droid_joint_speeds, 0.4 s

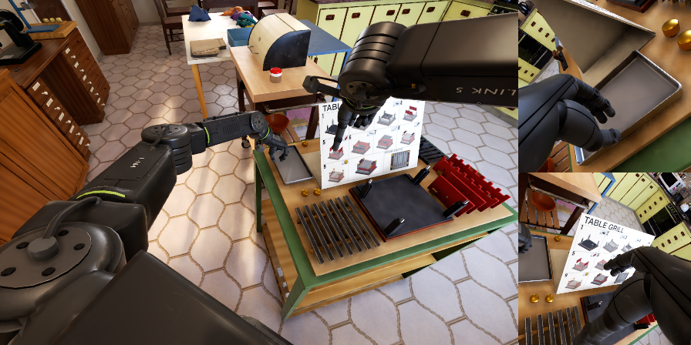R joints 125 7 -112 94 -94 68 -92, 527 62 353, 0 0 -100, 100 0 0, 81, tips 13 -11 103, 20 89 104, 5 90 105, -9 34 56, -18 32 51. L joints 68 37 -83 51 107 -44 -46, 652 258 68, 0 0 -100, -70 71 0, 16, tips 13 -25 105, 20 -53 106, 5 -53 105, -8 -34 56, -18 -33 50. Torso joints 731. Base. Head 29 49. Camera 123 40 639, 57 32 -75, 49 -87 0

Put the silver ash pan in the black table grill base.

[0.00, 0.00, 0.00, 0.00, 0.00, 0.00, 0.00, 0.00, 0.000, 0.000, 0.000, 0.000, 0.000, 0.000, 0.000, 0.000, 0.000, 0.000, 0.000, 0.000, 0.000, 0.000, 0.000, -0.13, -0.13, 0.09, -0.24, 0.06, 0.02, -0.22, 0.80, 0.000, 0.000, 0.000, 0.000, 0.000, 0.000, 0.000, 0.000, 0.000, 0.000, 0.000, 0.000, 0.000, 0.000, 0.000, 0.000, 0.000, 0.000, 0.000, 0.00, 0.00]
